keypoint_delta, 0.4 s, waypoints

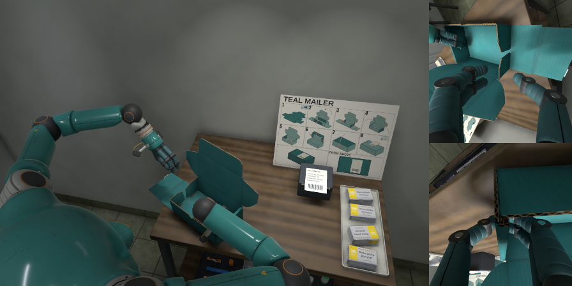R -5 956 662, 27 89 36, -75 -4 66, 3, tips 0 -11 146, 12 10 146, -12 10 146. L -207 841 853, 48 83 -28, -57 54 62, 40, tips 0 29 146, 12 -27 147, -12 -28 146. Base. Camera 1791, -4 65 76, 100 6 0

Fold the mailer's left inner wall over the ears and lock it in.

R504498497490500508497499502t500524487i500482492m500484493 L415532584542469455523445467t500500500i500500500m500500500 B500500500
